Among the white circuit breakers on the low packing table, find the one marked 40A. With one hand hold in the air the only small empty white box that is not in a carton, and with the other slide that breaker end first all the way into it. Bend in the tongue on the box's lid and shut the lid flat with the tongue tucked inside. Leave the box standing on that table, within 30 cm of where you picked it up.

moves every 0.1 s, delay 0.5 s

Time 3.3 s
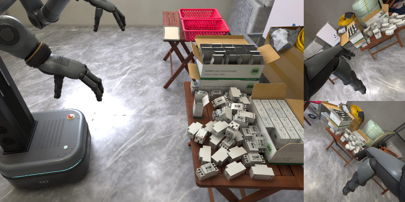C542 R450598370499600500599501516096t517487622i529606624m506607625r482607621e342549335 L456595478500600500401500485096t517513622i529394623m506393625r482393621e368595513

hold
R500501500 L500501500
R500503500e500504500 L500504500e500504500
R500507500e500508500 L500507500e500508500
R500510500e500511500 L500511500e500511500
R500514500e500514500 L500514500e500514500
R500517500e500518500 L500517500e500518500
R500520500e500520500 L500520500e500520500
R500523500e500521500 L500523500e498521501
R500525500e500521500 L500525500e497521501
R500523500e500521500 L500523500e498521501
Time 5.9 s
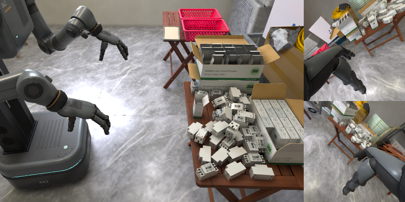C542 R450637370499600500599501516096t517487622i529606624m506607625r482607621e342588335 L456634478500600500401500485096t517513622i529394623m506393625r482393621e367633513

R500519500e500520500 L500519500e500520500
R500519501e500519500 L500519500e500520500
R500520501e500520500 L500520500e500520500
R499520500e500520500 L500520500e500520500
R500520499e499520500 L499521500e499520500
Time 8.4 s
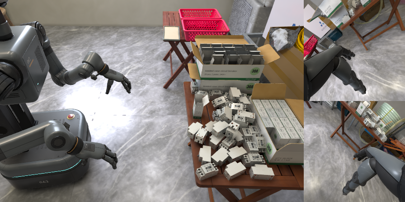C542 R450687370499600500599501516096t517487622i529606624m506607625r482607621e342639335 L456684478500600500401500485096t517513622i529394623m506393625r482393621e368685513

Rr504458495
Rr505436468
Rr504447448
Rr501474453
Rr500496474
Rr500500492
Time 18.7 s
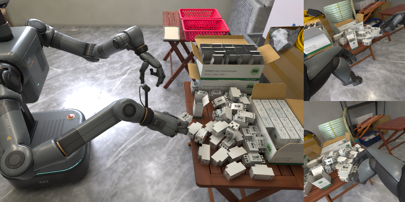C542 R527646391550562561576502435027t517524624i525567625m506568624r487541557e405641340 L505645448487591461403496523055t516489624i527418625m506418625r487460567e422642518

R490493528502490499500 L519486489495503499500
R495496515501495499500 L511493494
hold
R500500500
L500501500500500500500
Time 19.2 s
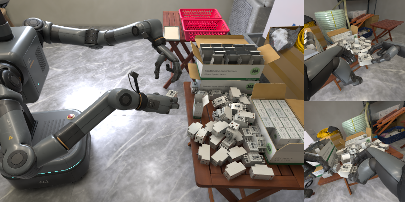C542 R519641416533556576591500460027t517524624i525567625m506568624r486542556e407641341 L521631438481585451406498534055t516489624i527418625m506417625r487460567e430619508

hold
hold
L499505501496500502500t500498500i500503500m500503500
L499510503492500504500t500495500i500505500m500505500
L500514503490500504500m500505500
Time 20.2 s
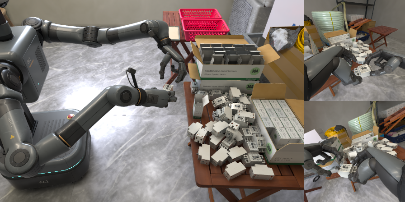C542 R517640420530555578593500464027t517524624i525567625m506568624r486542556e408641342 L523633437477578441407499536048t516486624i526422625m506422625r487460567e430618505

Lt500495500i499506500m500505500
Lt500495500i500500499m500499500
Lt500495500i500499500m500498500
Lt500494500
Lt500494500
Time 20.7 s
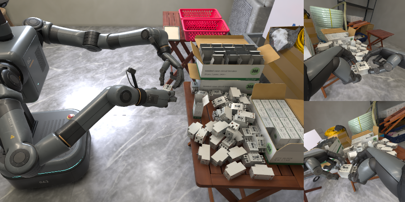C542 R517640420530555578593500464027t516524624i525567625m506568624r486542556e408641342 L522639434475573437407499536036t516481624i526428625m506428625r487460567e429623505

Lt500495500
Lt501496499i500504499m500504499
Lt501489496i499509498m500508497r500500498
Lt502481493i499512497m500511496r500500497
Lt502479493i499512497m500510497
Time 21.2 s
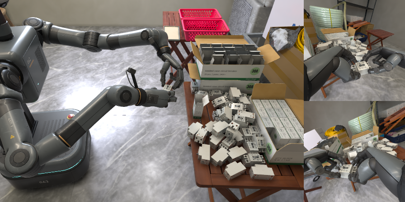C542 R517640420530555578593500464027t516524624i525567625m506568624r486542556e408641342 L522639434475573437407499536029t516473624i526428625m506427625r487460567e429623505

Rt501508498i500496499m500497499 Lt502480494r500500497
Rt500503500i500499500m500499500 Lr500500497
Rt500499500i500501500m500501500
Rt500499500i500501500m500502500 Lr500500497
Rt500499500i500502500m500502500 Lt502483495i499509498m500508498
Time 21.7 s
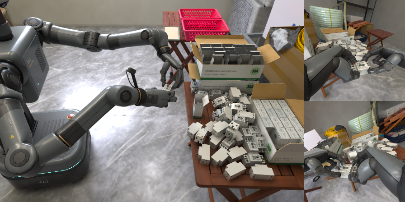C542 R517640420530555578593500464027t516524624i525567625m506567624r486542556e408641342 L522639434475573437407499536026t517472623i526429624m506429624r487460564e429623505

Rt500498500i500503500m500503500 Lt502486496i499507498m500506498r500500497
Rt501495500i501507500m500506500r500499502 Lr500499497
Rt501490500i501512500m500511500r500499505
Rt501486500i501515500m500515500r500498507 Li499508499
Rt500484500i502517500m500517500r500498506 Lr500499499
Rt500488500i501513500m500513500r500499505
Rm500508500
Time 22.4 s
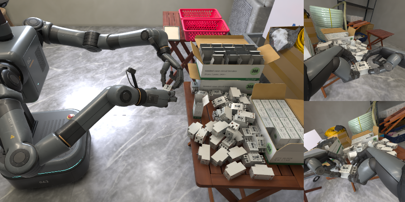C542 R517640420530555578593500464033t516520624i526570625m506571624r486542556e408641342 L522639434475573437407499536026t516472623i526429624m506429624r487460559e429623505

Rr500501502
hold
Rr500500501
R500499500 L501499502
R499497499 L502499505
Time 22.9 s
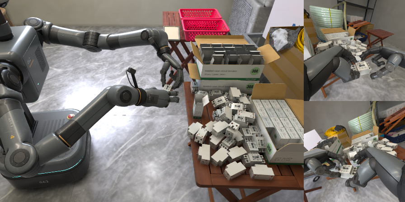C542 R517640420530555578593500464072t517502624i528591625m506591624r487540565e408641342 L522639434475573437407499536026t516472623i526429625m506429624r487458557e429623505

R498494497 L504499512
R498492496 L506499519
R499492496500501500500 L506497526501498501500
R500494496501504499500 L504495530503496503500
R502500499501509499500 L500491534505493505500
R504506502501513499500 L497487536507490506500
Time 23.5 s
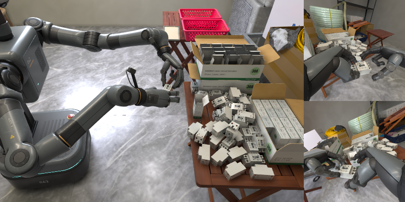C542 R517640419530555578593500464076t516500624i528593625m506593624r487540567e407640341 L522639435475573437407499536026t516472623i526429625m506429624r487458557e429623505

R506510504501515498500 L495485539508488507500t502485496m500507498r500499500
R507512505502517497500 L493484539508487507500t502483495i499509498m500508498e497497528
R507513505502518497500 L493484538509487508500t502481494i499510497m500509497
R507513506502518498500 L493484538509487508500t503480494i499511497
R507512506501518498500e510517525 L493483538509487508500
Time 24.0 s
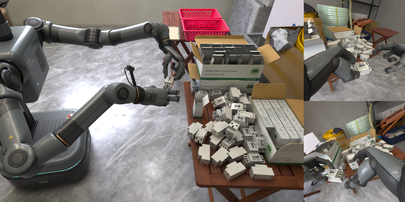C542 R518638418538554575589500455076t517500624i528593625m506593624r487540567e408644344 L524636451476575439404492528026t516472623i526429625m506429624r487458557e429622514

R507512506501518497500 L493484539509487508500
R508513506502518497500 L494484537509488508500
R508513507502517498500 L494485535508489507500
R508513507501517498500 L495487530507490506500
R508513507501518498500 L496490523506492505500t502486497i499507499m500506499
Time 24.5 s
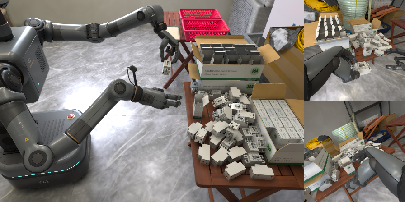C542 R522644420563549560570498429076t517500624i528593625m506593624r487540567e412657356 L521628473479582446403476501026t516472623i526430624m506429624r486457557e428619526

R508513506502518498500e514503529 L498495513
R508513506502518498500e514500528 L499498504501499501500
R508513507501518498500 Lt502486496
R508513507501517498500
R509512507502517498500
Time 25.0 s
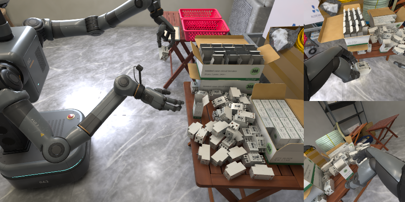C542 R527650423581545537543497410076t517500624i528593625m506593624r487540567e418664373 L517620491480586454409466476026t516472623i526430624m506429624r486457557e427611530

R510512506502516498500
R513512505501513498500
R516512503500509499500
R517510501500505500500
R515508500501502500500
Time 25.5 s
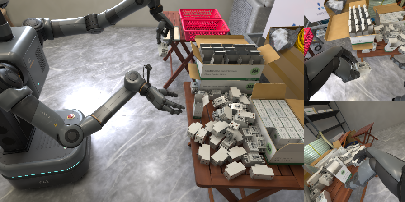C542 R532657425591540509511498401076t517500624i528593625m506593624r487540567e425663390 L517619494479587455411464473026t516472624i526429625m506429625r486457557e427611530

R508504499
R502501499500500500500
R500500500
hold
R501500500t500501500i500498500m500497500
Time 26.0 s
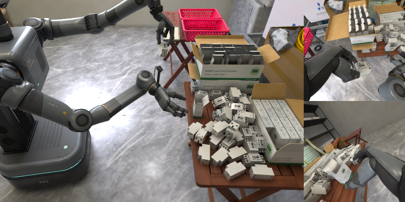C542 R540663427592538493492499400076t517500624i528593625m506593624r487540567e430658402 L517619494479587455411464473026t516472624i526429625m506429625r486457557e427611530

R507502500t500503500i500496500m500496500
R513505500
R518506501500499500500t500501500i500499500m500499500
R519507500t500505500i500498500m500497500r500500498
R517506500t500499500i500501500m500499500r500501500
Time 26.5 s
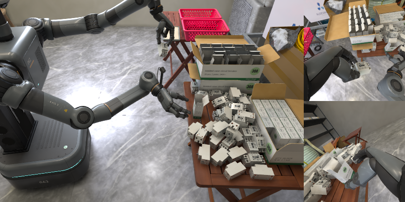C542 R542664426592538493492500400075t517501624i528592625m506593624r487540567e430657402 L517619493479587455411464473026t516472624i526429625m506429625r486457557e427611530

R514505500t500503500i500498500m500498500
R511504499t500499500i500501500m500501500r500500501
R508504499
R504502500i500501500
hold
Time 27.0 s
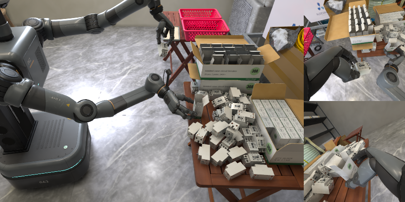C542 R551667426592537493493500400067t517505624i527589625m506588624r487540566e434651409 L517619493479587455411464473026t516472624i526429625m506429625r486457557e427611530

hold
hold
Rt500501500i500498500m500497500
Rt500503500i500496500m500495500
hold
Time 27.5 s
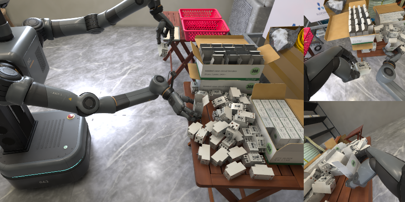C542 R554668426592537493493500400068t517504624i527589625m506589624r487540567e435648412 L517619494479587455411464473026t516472624i526429625m506429625r486457557e427611530

Rt500503500i500496500m500495500
Rt500503500i500496500m500495500
Rt500503500i500496500m500495500
Rt500503500i500495500m500495500
Rt500503500i500495500m500495500
Rt500503500i500495500m500495500
Rt500499500i500495500m500501500
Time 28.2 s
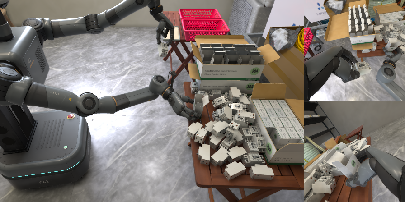C542 R554668426592537493493500400060t517507624i527585625m506583624r487540567e435648412 L517619493479587455411464473026t516472624i526429625m506429625r486457557e427611530

R500500499i500495500m500501500
Rt500501500i500499500m500499500
Rt500506500i500499500m500496500r500500499
Rt501511499i500498499m500494499r500500497
Rt501512499i500496499
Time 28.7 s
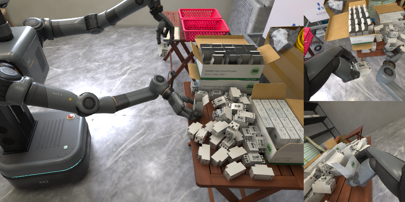C542 R554668426592537493493500400051t517510624i526578625m506577625r487540567e435648412 L517619493479587455411464473026t516472624i526429625m506429625r486457557e427611530

Ri500495499r500500497
Rt500511499i499493499m500493498r500500497
Rr500500497
Rr500500497
R500499500
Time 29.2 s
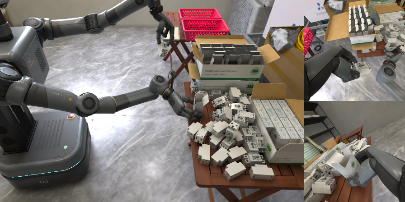C542 R554668426592537493493500400049t517511624i526577625m506576625r487540564e435648412 L517619494479587455411464473026t516472624i526429625m506429625r486457557e427611530

R500498500i500495499m500494499r500501497
R499495499
R499491499
R497485500499499500500t501512499i500495500r500501498
R495479501497499500500
R492479502494498501500
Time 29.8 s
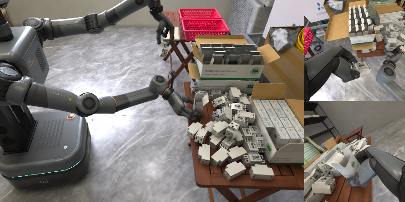C542 R554668426592538493493500400048t516511624i526576624m506576624r487540560e435648412 L517619494479587455411464473026t516472624i526429625m506429625r486457557e427611530

R490481504490496502500
R488484506486494502500
R486486506484493502500
R485487507483493503500
R485487507483493503500
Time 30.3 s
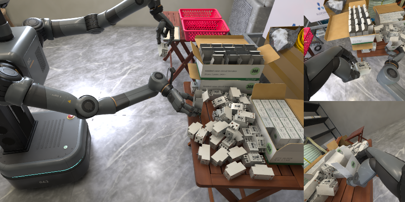C542 R553661426592538493494496400048t517511623i526576625m506576625r487542557e435650408 L517619493479587455411464473026t516472624i526429625m506429625r486457557e427611530

R486487508483493503500
R486487507483493503500
R485487507483493502500
R485487507483493502500
R485487508483493503500 L500499497
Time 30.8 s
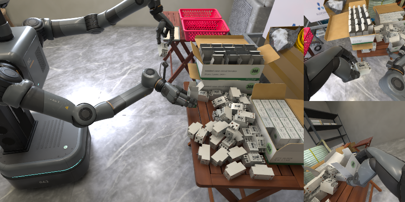C542 R545653429591541493507469405048t517511623i526576625m506576625r487542556e433654399 L517619493479587455411464473026t516472624i526429625m506429625r486457557e427611530

R485488508483493503500 L501498491
R486487508483493503500 L502496480500499500500
R486487507483493503500 L503495470
R485487507483493502500 L504497465501499501500
R485487507483493502500 L504500466
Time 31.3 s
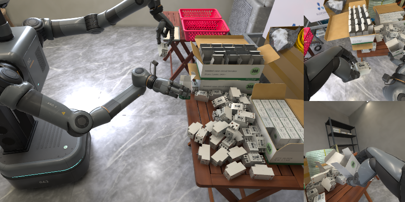C542 R537646433590543492521441422048t517511623i526576625m506576625r487542556e431655389 L517619493479587455411464473026t516472624i526429625m506429625r486457557e427611530

R485488508483493503500 L503502473500499500500
R486488507484493503500 L502503483t503487496i499508498
R488490506487494502500 L501502493
R491493505490496502500
R495496503495498501500
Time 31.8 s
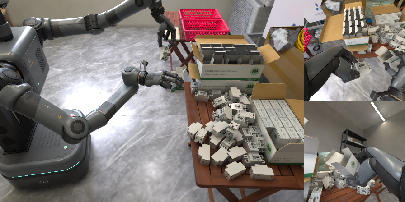C542 R529639438589545489533421448048t517511623i526576625m506576625r487542556e431653380 L519618480478587455411463472026t516472624i526429625m506429625r486457557e430607520

hold
hold
R501499499500500500500
hold
R500499500 L500500499
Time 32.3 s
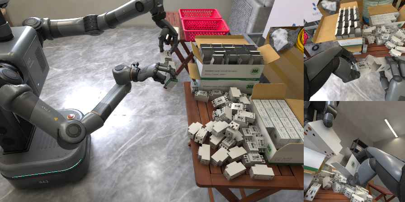C542 R522635441588546487541413473048t517511623i526576625m506576625r487542556e430650374 L520619473479587455411464471026t517473623i526430625m506430624r486457557e430607517

L500502495501499499500
L500504491502498498500t501487497m500505499
L499506488502498498500
L499506488501497499500
Rt502511499r500501500 L499505489
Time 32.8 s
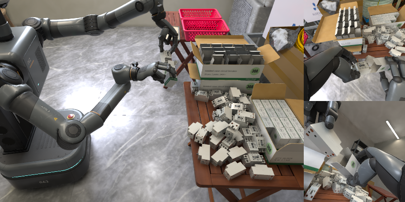C542 R522634441588546487541413473048t517511623i526576625m506576625r487542556e430650374 L520619473479587455411464471026t517473623i526430625m506430624r486457557e430607517

L500503491501499500500
L500502493
L500501495
L501501497499502500500
L501502496498503501500
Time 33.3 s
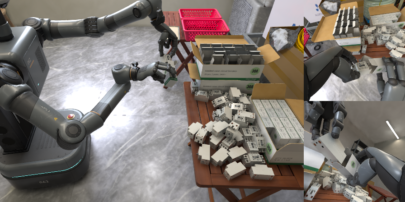C542 R522634441588546487541413473048t517511623i526576625m506576625r486542556e430650374 L519622468483588456412466467026t517473624i526430625m506429625r486457557e430609515

L502502496497504501500
L504503495497506501500
L504504493497506501500t503486496m500506498
R499499502 L503504490498504501500t503484496i500508498
L501505488499502501500t503482495i499509498m500507498
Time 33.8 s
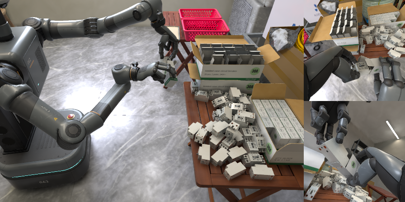C542 R522634441588546487541413473049t516511623i526576625m506576625r486543556e430650374 L520623465481588456412466468026t516473623i526430625m506429625r486457557e430609513

Rt505512500 L501506487
L501504488
L501504488
L500504491
Rt508515499i500499499
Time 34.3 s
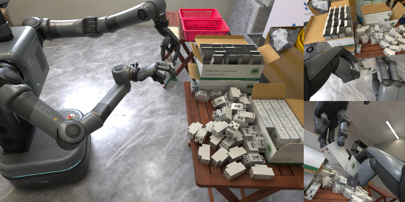C542 R522635440588546487541413473049t515510623i526574625m506577625r486543556e430650374 L521625462476586455410463476026t516473623i526430625m506430624r486457557e431606508

hold
hold
hold
R499500499502502500500t509515500i500499500
R498503495503503500500
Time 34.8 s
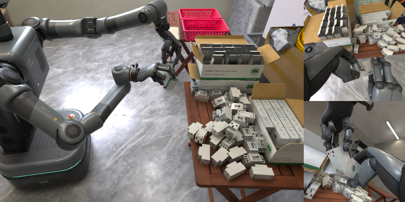C542 R522635440588546486541413474050t513508623i526573624m506576625r486543556e430650374 L522626458476586455410463476026t516472623i526430625m506430624r486457557e431605505

R497505495507504501500e499503503
R497506497510504502500
R498506499512505503500
R498505499513505503500 L500501499
R497505500514505503500
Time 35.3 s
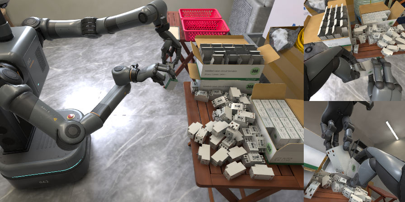C542 R522637439588546485541413473050t516509624i526574624m506577625r486543556e429651374 L522626458476586455410463476026t516473623i526430625m506430624r486457557e431605505

R497505500514505503500
R498503500511504502500
R499502500508503502500t502513499i500496500m499492498
hold
hold
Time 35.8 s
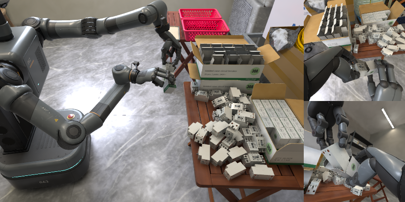C542 R521640438584552488541423452050t519510624i526575624m506577625r486543556e428655378 L522626458476586455410463477026t516473623i526430625m506430624r486457557e431606505

hold
L500498499
L500496500
L501495499
Rt500512499 L501496499t502485496i500508498m500505499
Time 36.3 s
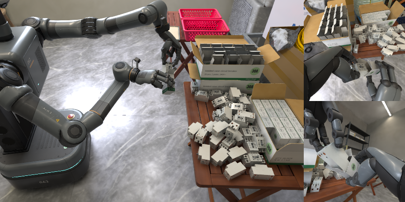C542 R520642437582556491541430442049t518510624i526575625m506577625r486543556e428657381 L522626458476586455410463477026t516473623i526430625m506430624r486457557e431606505

L501498498t502488497i500506498m500504499
L501499498
Rt498512499 L500501498499500500500
L499502497498500499500
L500503498498499499500
L500503498498499500500
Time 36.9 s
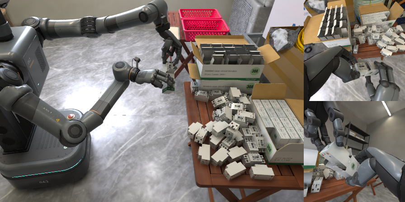C542 R520641438582556491541430442049t520510624i526575625m506577625r486543556e428657381 L522624457476586455410463477026t517472623i526430625m506430624r486457557e430604503

hold
hold
hold
L500502499502502501500
L500503499505504502500
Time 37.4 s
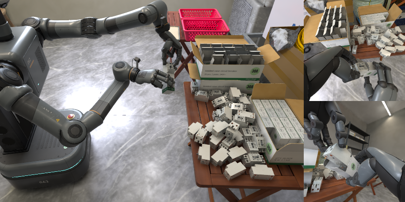C542 R520642438582556491541430441049t518510624i526575625m506577625r486543556e428657381 L523626456477585453410463477026t517473624i526430624m506429624r486457557e431606504

L500503498506503502500
L499503499505502501500
L499504498504501500500
L500504497
L500504494
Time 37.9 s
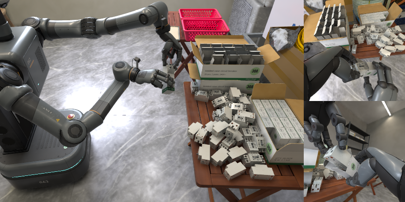C542 R520642438582556491541430441049t518510624i526575625m506577625r486543556e428657381 L523627455474586455410462478026t517473624i526430624m506429624r486457557e430603500

L499504492
Rt499512499 L500504492
L500504494
hold
L500501499
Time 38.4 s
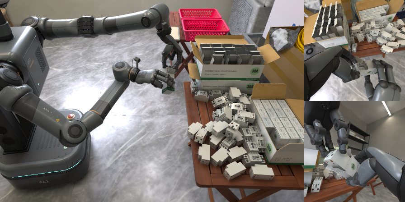C542 R520642438582556491541430441049t518510624i526575625m506577625r486543556e428657381 L522629454473588461410462478026t517473624i526430624m506429624r486457557e429601495

hold
hold
hold
L500500501500500501500t500491497i500505499m500503499
Lt500497500i500502500m500501500
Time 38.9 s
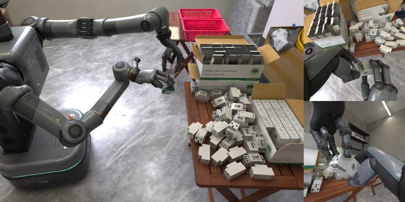C542 R520642438582556491541430441049t517510624i526575625m506577625r486543556e428657381 L522631451473588461410462478026t517473624i526430624m506429624r486457557e429601493

Lt500501500i500499500m500499500
Lt501501500i500499500m500499500
Lt501501500i500498500m500498500
Lt500502500i500497500m500497500
hold
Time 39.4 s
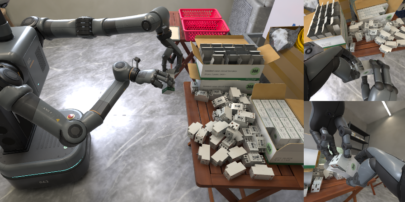C542 R520642438582556491541430441049t517510624i526575625m506577625r486543556e428657381 L522630451472588461410461478027t516473623i526430624m506429624r486457557e428599491

Lt500502500m500499500
Lt500502500m500501500r500500501
L500499500t500502500
L500498502
L500495508t500502500r500501502
